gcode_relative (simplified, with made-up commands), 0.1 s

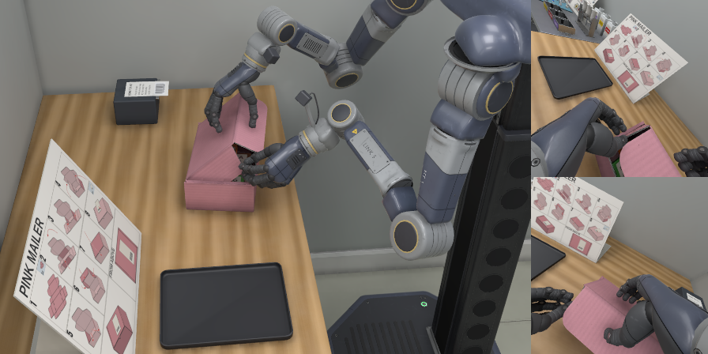R 483 -107 176, -6 24 -97, 100 3 -6, 60, tips 16 8 124, 21 83 125, 4 84 125, -13 86 122, -27 84 111. L 464 -8 135, 72 -52 -45, -45 -85 26, 5, tips 14 -37 124, 21 -55 125, 4 -58 126, -13 -52 122, -27 -53 109. Base. Camera 558 1268 1080, -8 -79 -61, -99 10 1

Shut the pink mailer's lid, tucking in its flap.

T1 G91 G1 X0.0 Y0.0 Z0.0 A0.0 B0.0 C0.0 S59.8
T2 G91 G1 X-3.5 Y5.9 Z0.6 A1.7 B-0.2 C-3.4 S12.3
T2 M100 (thumb) 0.1 5.4 0.6
T2 M100 (index) -0.2 -5.5 0.1
T2 M100 (middle) 0.1 -5.3 0.0
T2 M100 (ring) 0.0 -7.8 -1.0
T2 M100 (little) 0.0 -5.5 0.0
